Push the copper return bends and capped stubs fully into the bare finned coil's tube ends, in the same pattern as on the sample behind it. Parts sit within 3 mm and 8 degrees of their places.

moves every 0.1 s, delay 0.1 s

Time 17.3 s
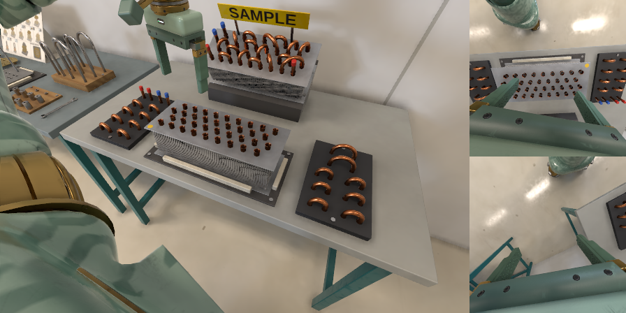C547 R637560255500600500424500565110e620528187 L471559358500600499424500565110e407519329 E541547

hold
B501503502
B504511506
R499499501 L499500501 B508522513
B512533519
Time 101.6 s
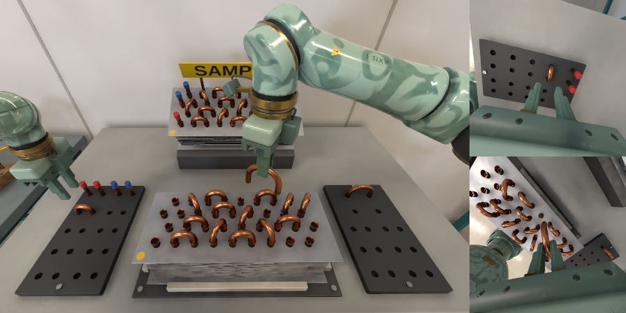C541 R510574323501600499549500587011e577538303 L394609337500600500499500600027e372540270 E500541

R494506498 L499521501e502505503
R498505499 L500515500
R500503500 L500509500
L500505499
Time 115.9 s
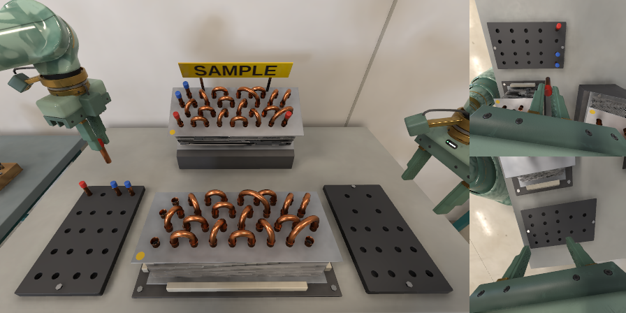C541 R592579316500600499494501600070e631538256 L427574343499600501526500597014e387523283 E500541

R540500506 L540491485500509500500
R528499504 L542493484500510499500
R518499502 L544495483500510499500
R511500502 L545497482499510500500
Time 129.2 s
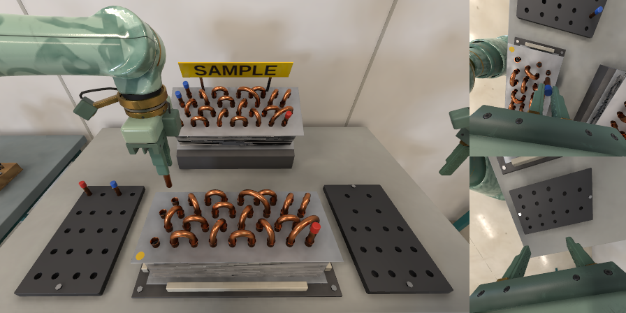C541 R607579318500600499499501600070e633538252 L464576327500600500499500600014e402514290 E500541

hold
hold
L500506500
L501512501
L501518501
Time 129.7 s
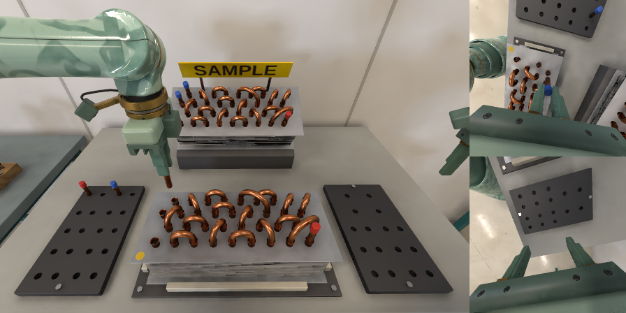C541 R607579318500600499499501600070e633538252 L464578327500600500499500600014e402515291 E500541

L500521500
L500519500
L500515500
L500512500
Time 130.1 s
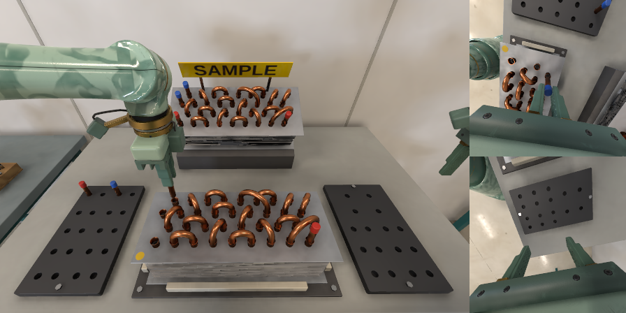C541 R607579318500600499499501600070e633538252 L464586327500600500499500600014e402520293 E500541

L500510499
L499508499
L499508500
L500507500
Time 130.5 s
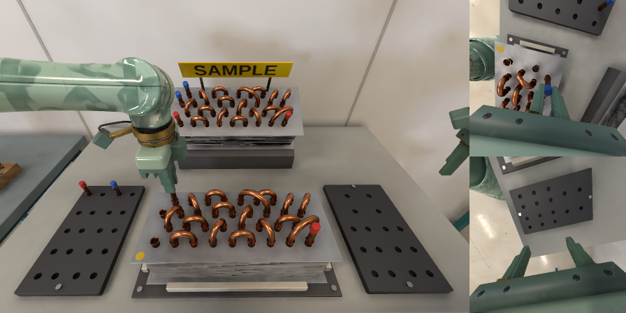C541 R607579318500600499499501600070e633538252 L464590327500600500499500600014e401522294 E500541

L500505500
hold
L500503500
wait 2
L500501500500500500510
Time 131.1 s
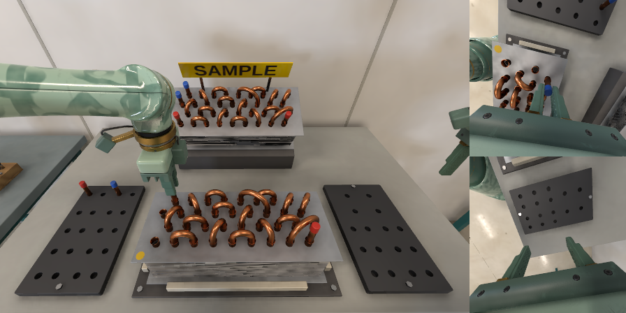C541 R607579318500600500499500600070e633538252 L464592327500600500499500600014e401523294 E500541

L500499500500500500507
L500493500
L499484499
L496477500
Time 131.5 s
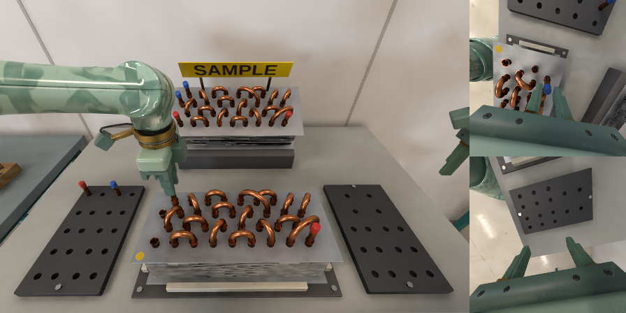C541 R607579318500600499499501600070e633538252 L464589327500600500499500600021e401521293 E500541

L491475502
L481479507
L470486510500500500503
L459493513
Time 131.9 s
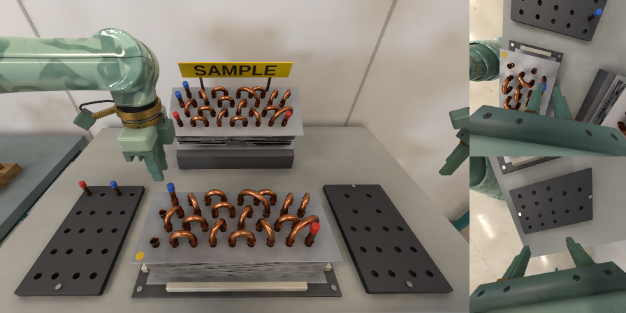C541 R607579318500600499499501600070e633538252 L456580330500600500499500600024e396518289 E500541

L452497516e477505485
L449500517
L450501517500500501504
L450503517
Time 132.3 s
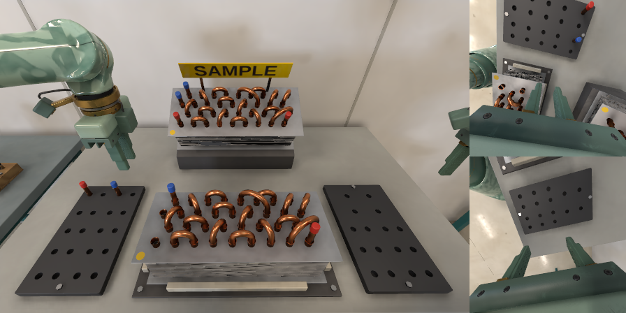C541 R607579318500600500499500600070e633538252 L435580337500600500499500600028e387522283 E500541

L451504517
L453506516
L457509515
L460511514
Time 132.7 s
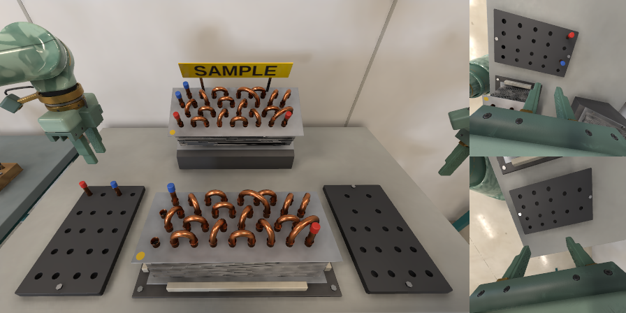C541 R607579318500600500499500600070e633538252 L414583344500600499499501600028e382527280 E500541

L463512513
L467514511501500500500
L470516511
L474518510e501507503
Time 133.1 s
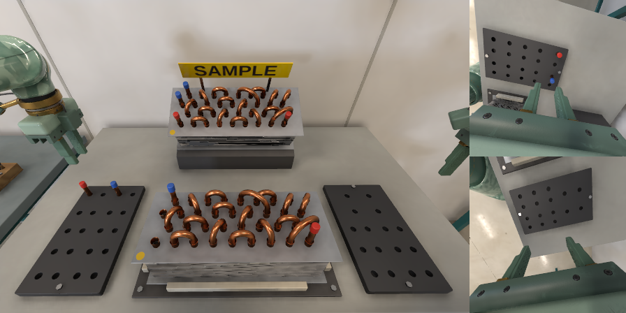C541 R607579318500600500499500600070e633538252 L399589350500600500499500600028e381532280 E500541

L478520508e501509503
L482521507e501512503
L485523505e502511505
L488525504
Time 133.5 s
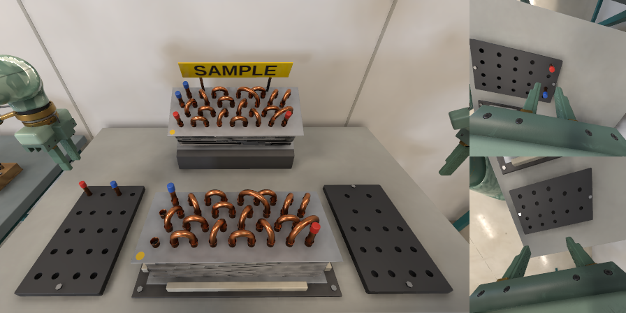C541 R607579318500600499499501600070e633538252 L391599352500600500499500600028e382536281 E500541

L491527503
L495526502
L498522501
L499515500
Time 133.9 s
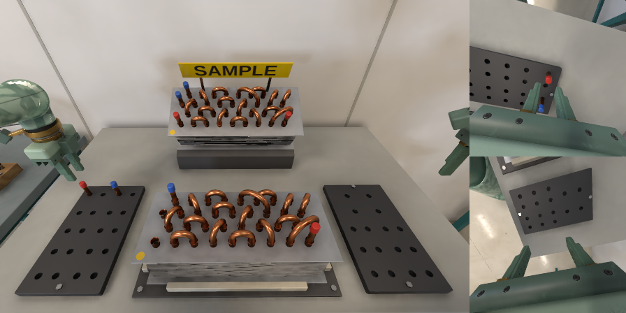C541 R607579318500600499499501600070e633538252 L388610353500600500499500600028e382542283 E500541

L500510500
L500505500
L500503499
hold
